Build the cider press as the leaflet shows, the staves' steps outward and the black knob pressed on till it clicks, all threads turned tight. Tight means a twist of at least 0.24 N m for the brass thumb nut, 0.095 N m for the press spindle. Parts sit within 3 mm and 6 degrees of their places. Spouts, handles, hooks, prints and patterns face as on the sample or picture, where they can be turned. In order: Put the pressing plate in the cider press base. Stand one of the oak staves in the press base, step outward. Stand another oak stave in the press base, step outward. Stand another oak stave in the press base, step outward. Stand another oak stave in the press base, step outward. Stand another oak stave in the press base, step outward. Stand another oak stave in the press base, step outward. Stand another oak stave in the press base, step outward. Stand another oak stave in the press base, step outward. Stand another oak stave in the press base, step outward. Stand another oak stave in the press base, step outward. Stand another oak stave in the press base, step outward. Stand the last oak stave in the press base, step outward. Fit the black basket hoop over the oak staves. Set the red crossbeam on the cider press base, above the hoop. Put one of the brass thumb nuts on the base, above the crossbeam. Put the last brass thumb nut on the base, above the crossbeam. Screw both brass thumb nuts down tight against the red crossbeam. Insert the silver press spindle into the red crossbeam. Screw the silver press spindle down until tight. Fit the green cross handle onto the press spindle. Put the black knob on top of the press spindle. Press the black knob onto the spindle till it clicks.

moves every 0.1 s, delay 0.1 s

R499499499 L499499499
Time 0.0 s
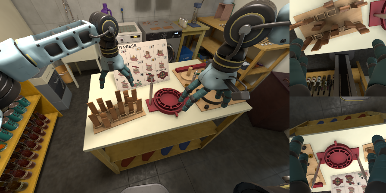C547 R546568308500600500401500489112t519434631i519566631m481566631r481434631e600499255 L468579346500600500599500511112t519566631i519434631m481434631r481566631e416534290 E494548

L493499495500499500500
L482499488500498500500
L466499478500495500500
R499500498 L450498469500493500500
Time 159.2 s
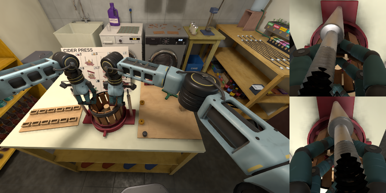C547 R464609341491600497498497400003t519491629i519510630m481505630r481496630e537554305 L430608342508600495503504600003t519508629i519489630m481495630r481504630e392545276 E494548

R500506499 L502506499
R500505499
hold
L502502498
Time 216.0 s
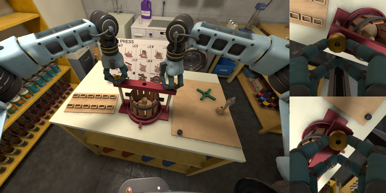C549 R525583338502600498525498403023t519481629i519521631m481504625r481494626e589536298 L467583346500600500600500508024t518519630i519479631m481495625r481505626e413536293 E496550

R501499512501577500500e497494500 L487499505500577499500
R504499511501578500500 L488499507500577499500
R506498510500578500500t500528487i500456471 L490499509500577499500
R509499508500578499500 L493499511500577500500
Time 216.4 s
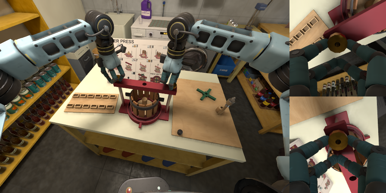C549 R526583342500600498442498419023t519481630i519520631m481504625r481494626e588535298 L464583348500600500569500428024t518519630i519479631m481495625r481505626e412537292 E496550

R510499506500577499500 L495499512500577500500
R511499503500577499500 L498499513500577500500
R511499500501573500500 L501499512500573499500e511499504
R508499499500553500500 L502499509500553499500
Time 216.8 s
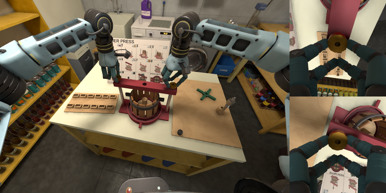C549 R530583343499600498400498492023t519480630i519520631m481504625r481494626e590534297 L462583352500600500489500401024t518519630i519480631m481495625r481505626e413539293 E496550

R505499499500530500500t500529486 L501499505501530499500i499544470
L500499501501511500500
L500499500
hold
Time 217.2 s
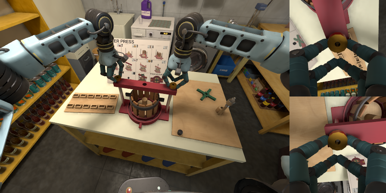C549 R531583343498600499404498528023t519480630i519520631m481504625r481494626e592533296 L463583353500600500454500411024t518519630i519479631m481495625r481505626e415539294 E496550

hold
R500499500500502500500 L500499500500501500500i499544470
R500499500500503500500t499523490i500465480m500480487r500521486 L500499500500502500500t501476490i499536481m500520487r500479487
R500499500500501500500t500508497i500487495m500493496r500508496 L500499500500500500500t500492497i500514495m500507496r500493496
R499499500500494500500t500499500i500501500m500501500r500499500 L500499499500493500500t500501500i500499500m500499500r500501500
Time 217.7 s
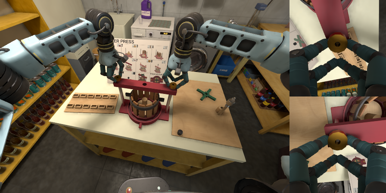C549 R531583343498600499405498530023t519480630i519520631m481504625r481494626e592533296 L463583353500600500453500412024t518519630i519479631m481495625r481505626e415538294 E496550

R496499501500472500500t500497500i500503500m500503500r500497500 L499499495500472500500t499503500i500497500m500497500r500503500
R492499501500450500500t500496500i500505500m500504500r500495500 L498499491500450500500t500504500i500495500m500496500r500504500
R489499500500433500500t500492500i500508500m500515503r500486503e488502507 L498499488500433499500t500508500i500491500m500485503r500515503
R488499497500426500500t500492501m500517505r500484504e489501506 L500499487500425499500t500508500i500494500m500483504r500517504
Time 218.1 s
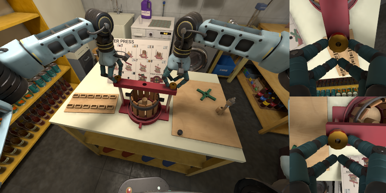C549 R530583343498600498400498507030t519477630i519523631m481507626r481491626e591534296 L462583352500600500475500403031t518524631i519477631m481492626r481508626e414538293 E496550

R489499494500424500500t500497501i500503500m500516504r500485504 L503499487500423500500t500506500i500497500m500485504r500516504
R489499492500423501500m500511502r500490502 L505499487499423500500t501500500m500490503r500510502
R491500490500423501500m500506501r500494501 L508500489500423500500t500498500r500506501
R493499489500423501500m500504501 L510500491500423500500t500497500
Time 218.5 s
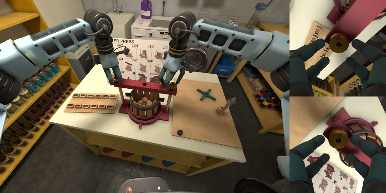C549 R527583342500600497429498430041t519471631i519529631m481524630r481475630e588534298 L463583349500600500556500417044t518531631i519471631m481475630r481525630e412538292 E496550

R496500487500423500500t499500500 L511499494500423500500m500498500e506494501
R498499487500423501500 L512499496500423500500
R501499486500424501500e505503498 L512499499500423500500m500499500
R504499487500424501500e508501496 L512499501500423500500
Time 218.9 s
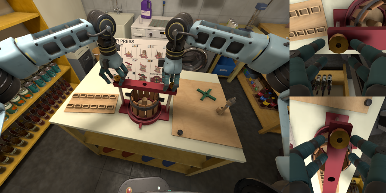C549 R525583339502600498509498400041t519472631i519529631m481528631r481473631e588536298 L466582346500600500599500490041t518528631i519471631m481472631r481527631e413536292 E496550

R507499488500424500500 L511499504500423500500
R508500490500423500500 L510500506500424500500
R510500492500423500500 L507500508501423500500
R511500494500423501500 L505500510501423500500
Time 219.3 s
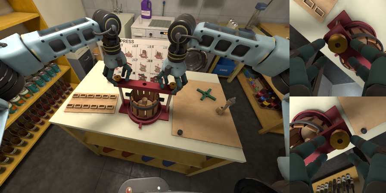C549 R526582335503600500581498442041t518472631i519529631m481528631r481472631e591536297 L470582348500600499572500570041t518528631i519471631m481472631r481527631e417534293 E496550

R512499497500423501500 L503499510501423500500
R512499499500423501500 L501499511500424500500
R511499502500424500500 L497499510500424500500
R510499504500424500500e505502497 L495499510500423500500
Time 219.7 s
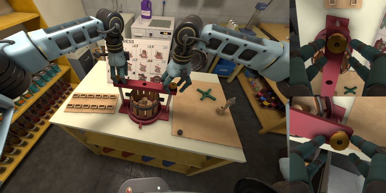C549 R530583334501600502597499525041t518472631i519529631m481528631r481472631e595539295 L472582352500600500493500600041t518528631i519471631m481472631r481527631e420533294 E496550

R509499507500424500500 L492499508500423500500
R507499508500423500500 L490499507500423500500
R505500509500423500500 L488500504500423500500
R502500510500423500500 L488500502500423500500e498494498
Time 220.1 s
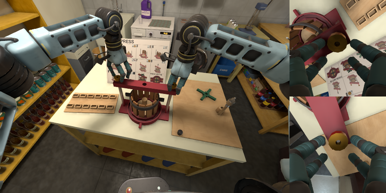C549 R533583336500600502544499590041t518472631i519529631m481528631r481472631e597540294 L470582355500600500419500559041t518528631i519471631m481472631r481527631e422533295 E496550

R499500511500423500500 L487500500500423500500
R497499510500427501500t500506500i500494500m500494500r500505500 L488499498500427500500t500495500i500506500m500506500r500495500
R497499507500445501500t500512500i500488500m500488500r500511500 L491499496500446500500t500488500i500512500m500512500r500489500
R498499503500471500500t500512500i500488500m500488500r500511500 L495499497500472500500i500512500m500512500r500489500
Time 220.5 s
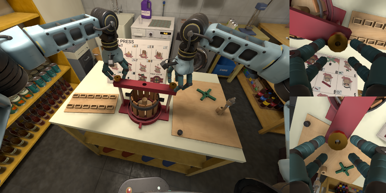C549 R534583340498600501460499591039t518473631i519528631m481527631r481473631e595542295 L466583356500600500403500476039t518527631i519472631m481473631r481527631e420531293 E496550

R500499497501510500500t500505500m500492500 L501499499500511500500t500492500m500508500
R502500492501543499500t500508497i500488496m500490496r500509497e505496496 L507500501500543500500t500491496i500516494m500514495r500487495
R502500489500566500500t500519491i500471486m500476487r500524488 L511500500500565500500t500480490i500533482m500527484r500473485
R501500487500574500500t501529484i500458473m500465475r500535476 L512500498500574500500t500472484i500544471m500535474r500465475
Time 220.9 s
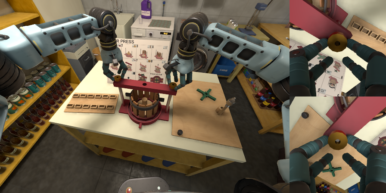C549 R534583341498600501453498588026t518479632i519521632m481515631r481484630e595542295 L465583356500600500405500469026t518520632i519478632m481485630r481515630e420531293 E496550

R498499486500577500500t501529484i500459473m500471479r500529479 L511499496501577500500i500541473m500526481r500474481
R495499487500577499500t500532483i500456471m500473481r500527481 L510499493500578500500t500469484i500544471m500526481r500473481
R492499488500578499500t500531484m500474482 L509499491501578500500
R490499490500577500500e494493503 L507499489500577500500
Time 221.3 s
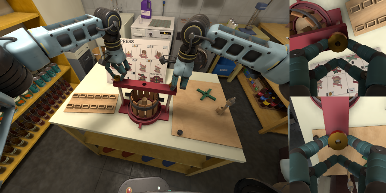C549 R534583337499600502535498594023t519481630i519520631m481504625r481495625e597541293 L469583355500600500414500551024t518519630i519480631m481496625r481505625e422532294 E496550

R488499492500578500500 L504499488500577500500
R486499494500577500500 L501499487500577500500
R486499497500578500500 L498499487500578500500
R485499500500577500500 L496499487500578500500
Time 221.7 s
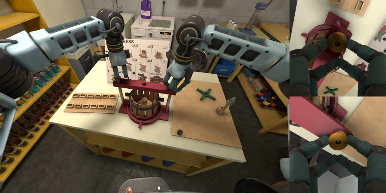C549 R531583334502600502594498533023t519481630i519520631m481504626r481495626e595539295 L472583352500600500485500599024t518519630i519480631m481495625r481505625e420534295 E496550

R486499503500577500500 L493499488500578500500e490501497
R487499506500577500500 L491499489500577500500
R489499508500577500500e487493506 L489499492500577499500
R490499510501577500500e488493505 L487499494500577499500
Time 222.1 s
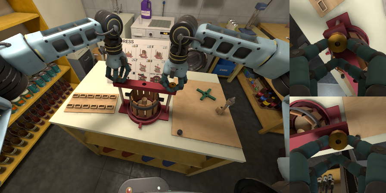C549 R527583335502600500586498449023t519481630i519521631m481504626r481495626e591538297 L470583348500600500567501575024t518519630i519480631m481495625r481505625e416535294 E496550

R493499512501577500500e490493504 L486499497500578499500
R496499513501578500500 L486499499501578500500
R499499513500578500500i500455470m500474481 L486499502501578500500
R501499512501577499500 L487499505500577499500
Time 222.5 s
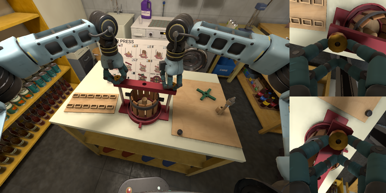C549 R525583339502600498515498401023t519481630i519521631m481504626r481495626e588536299 L467583346500600499600500496024t518519630i519480631m481495625r481505625e413536293 E496550

R504499511501577499500 L489499508500577499500
R506499510501577499500 L491499510500577499500
R509499508501577500500 L493499511501577500500
R510499506500577500500e506494495 L496499512500577500500
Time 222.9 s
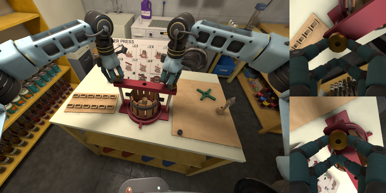C549 R526583342500600498434498425023t519481630i519521631m481504626r481495626e588535298 L463583348500600500561500421024t518519630i519480631m481495625r481505625e412538293 E496550

R511499503500578500500 L499499513500577500500
R511499500500574499500 L501499512500573500500
R508499499500554499500t499530485i501455469 L502499508500553499500
L502499504500530499500
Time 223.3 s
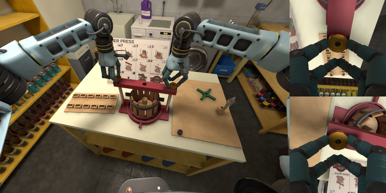C549 R530583343498600498400498502023t519481630i519520631m481504626r481495626e591533296 L462583352500600500479500402024t518519630i519480631m481495625r481505625e414539294 E496550

hold
hold
hold
hold
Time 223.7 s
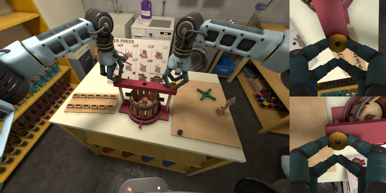C549 R531583343498600499404499528023t518481630i519520631m481504626r481495626e592533296 L463583353500600500454500411024t518519630i519480631m481495625r481505625e415539294 E496550

R500499500501502500500 L500499500500501500500
R500499500501503500500t500524489i501464479m500479486r500521486 L500499500500502500500t500477490i500536480m500521487r500479487
R500499500501501500500t500508497i500486495m500493496r500508496 L500499499500500500500t500492497i500514495m500507496r500493496
R499499501500494500500t500499500i500501500m500501500r500499500 L500499498500493500500t500501500i500499500m500499500r500501500
R495499501500472500500t500497500i500503500m500503500r500497500 L499499495500472500500t500503500i500497500m500497500r500503500
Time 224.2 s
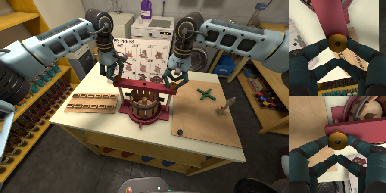C549 R531583343498600499405499530024t518480630i519520631m481505626r481494626e592533295 L463583354500600500453500412024t518520630i519480631m481495626r481505626e415539294 E496550

R492499501500450500500t500496500i500505500m500504500r500495500 L498499491500450500500t500504500i500495500m500496500r500504500e495496498
R489499500500433501500t500491500i500509500m500515503r500485503 L499499488500433500500t500508500i500492500m500485503r500515503e492496496
R488499498500426501500t500491500i500507500m500517504r500484504 L500499487500426500500t500509500i500494500m500483504r500517504e493495496
R489499495500424500500t500495500i500503500m500516504r500485504 L503500487500424500500i500497500m500484504r500515504e495497497
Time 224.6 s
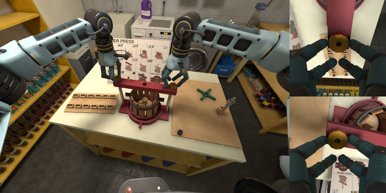C549 R529583343499600498401499487035t518474631i519526631m481510627r481488627e590533296 L462583351500600500495500400035t518526630i519475631m481489627r481511627e413538293 E496550

R490500492500423500500t500501500m500511502 L505500487499423500500t500500501r500510503e498496498
R492499490500423500500m500506501r500494501 L508499489500423500500t500497501m500494502
R494500488500423501500m500504501 L509499491500423500500
R496500487500423501500 L511499494500423500500r500502500
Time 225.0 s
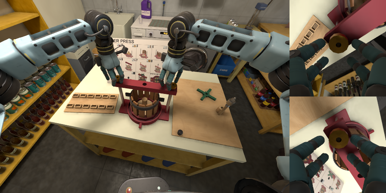C549 R526583342501600498446498416042t518471631i519529631m481526630r481474631e588535298 L464583348500600500573500431043t518530631i519472631m481474631r481526631e412537292 E496550

R498499487500424501500e503502499 L512499496500423499500
R501499487500424500500 L513499499500423500500m500499500
R503499488500424500500 L512499501500423500500
R506499488500423500500 L511500504500423500500
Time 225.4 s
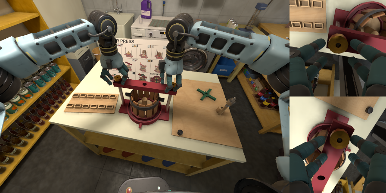C549 R525583338502600499530498405041t518472631i519529631m481528631r481472631e589536298 L468583346500600500599500512041t518528631i519472631m481472631r481528631e413536292 E496550

R508500490500423501500 L510500506500424500500
R510500492500423501500 L507500508500424500500
R511499494500424501500e511504494 L506499509500424500500
R512499496500424500500e510502494 L502499510500423500500
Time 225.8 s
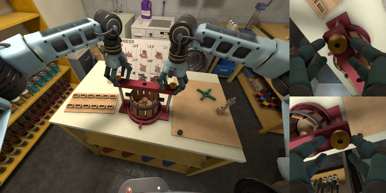C549 R527583335502600501592498461041t518472631i519529631m481528631r481472631e592538296 L471583349500600499555500583041t518528631i519472631m481472631r481528631e418535294 E496550

R512499499500424500500 L500499511501423500500
R511499502500423500500 L497499511501423500500
R510500504500423500500 L495499510500423500500e509494501
R509500507500423500500 L493500508500423500500
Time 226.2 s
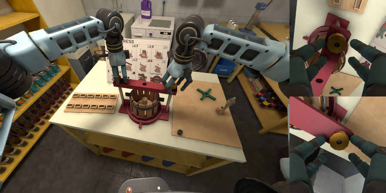C549 R531583334501600502589498545041t518472631i519529631m481528631r481472631e596539294 L471583353500600500472500596041t518528631i519472631m481472631r481528631e421534295 E496550

R508500508500423500500 L490499507500423500500
R505499510500423500500 L489500505500424500500
R502499510500423500500 L487499502500424500500
R499499511500424501500e493501505 L487499499500424500500
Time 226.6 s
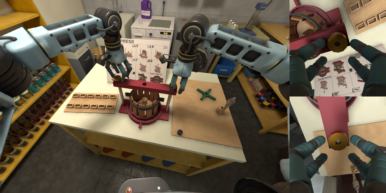C549 R534583337499600502523498597041t518472631i519529631m481528631r481472631e597541294 L469583355500600500408500540041t518528631i519472631m481472631r481528631e422532294 E496550

R497499510500427501500t500505500i500494500m500494500r500505500 L487499497500427500500t500494500i500506500m500507500r500494500
R497499507500446500500t500511500i500488500m500488500r500511500 L491500497500445500500t500487500i500512500m500513500r500488500
R498499502500471500500t500511500i500488500m500488500r500511500 L495500497500471500500t500487500i500512500r500488500
R500500497500510500500t500508500m500492500 L501500499500510500500t500497499i500503499m500503499r500497499
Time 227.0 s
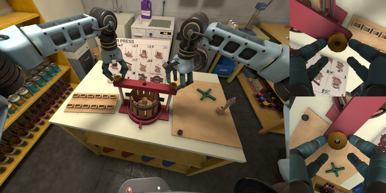C549 R534583341498600500445499584032t518476631i519524631m481524631r481476631e595542295 L465583355500600500408500461031t518523631i519476631m481477631r481524631e419530293 E496550

R502500492500543500500t500507497i500487495m500490496r500510496 L507500500500543500500t501489495i500518493m500515493r500485494
R502500489500565499500t501518491i500470484m500476486r500524487 L511500501500566500500t501478489i500535481m500530483r500471484
R500500487500574499500t501528485i500457472m500464475r500536476 L512499499500575500500t500471484i500544472m500538474r500463475
R498499486500577499500t501528485i500458472m500471479r500529480e502495498 L512499495500577500500m500527481r500474481
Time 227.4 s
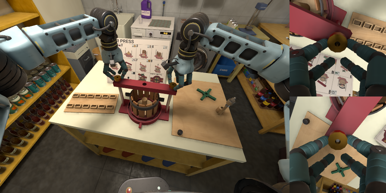C549 R534583340498600501471499596025t518480631i519521631m481509628r481490627e596542294 L466583356500600500401500489025t519520631i519479631m481493626r481507626e420531294 E496550

R495499486500578500500t500530485i500456471m500474482r500526482e500493499 L511499493500577500500t499469484i500544471m500526481r500473481
R492499488500578500500 L509499490500577500500t500470484
R489499489500577500500 L507499489500577500500i500545471
R487499492500577499500 L505499487500577500500
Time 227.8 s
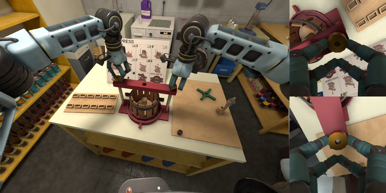C549 R533583336500600502555499584023t519481630i519520631m481504625r481495625e597540293 L470583354500600500428500569024t518519630i519479631m481496625r481505625e422533294 E496550

R486499494500577499500 L502499486500577500500
R485499497500577499500 L499499486500577499500
R485499500500577500500 L496499486500578500500
R486499503500577500500e488493506 L493499487500578500500
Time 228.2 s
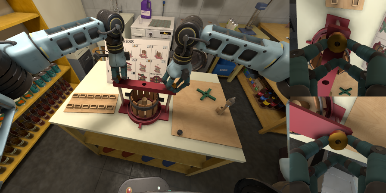C549 R530583334502600501599498511023t518481630i519520631m481504625r481495625e594539295 L472583351500600500507500600024t519519630i519479631m481496625r481505626e419534294 E496550

R487499506501577500500 L491499489500577500500
R488499508501577499500 L488499491500577500500e488502496
R490499510501577499500 L487499494500577499500e489501496
R493499512500577500500 L486499497500577500500
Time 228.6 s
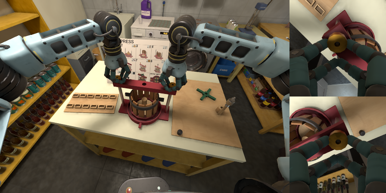C549 R526583336502600499572498431023t518481630i519521631m481504625r481495625e590537297 L470583347500600500581500558024t518519630i519479631m481496625r481505626e415536294 E496550

R496499512500577500500 L485499499500577500500
R499499513501577500500 L486499502500577500500
R501499512501578499500 L487499505500578499500
R504499511501578499500 L488499508500578499500
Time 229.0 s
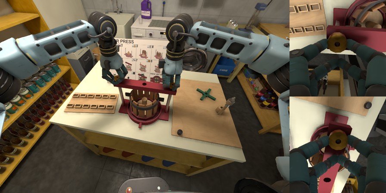C549 R525583339501600497494498400023t519481630i519521631m481504625r481495625e588536299 L466583346500600500597500475023t518519630i519479631m481496625r481505626e412537293 E496550

R506499510500578499500 L490499510500577499500
R509499508501577500500e505495496 L493499511501577500500
R510499506501577500500i501455469m500474481e506493495 L496499512501577500500
R511499503501577499500 L499499513500577500500
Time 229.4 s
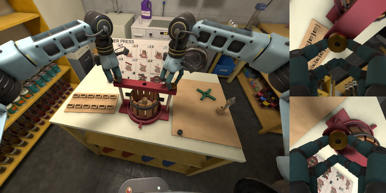C549 R527583343500600497419498442023t519481630i519520631m481504625r481495625e588535298 L462583349500600500542500409023t518519630i519480631m481496625r481505626e412538293 E496550

R511499500500573499500 L501499512500573500500
R508499499500553500500 L502499509500553499500
R504499499500530500500 L502499505500529499500
hold
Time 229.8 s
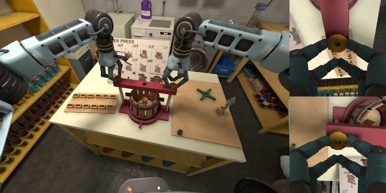C549 R531583343498600499402499518023t519481630i519520631m481504625r481495625e591533296 L462583353500600500463500407023t518519630i519479631m481496625r481505626e415539294 E496550

hold
L500499500500500500500
hold
hold
R500499500500502500500 L501499500500501500500
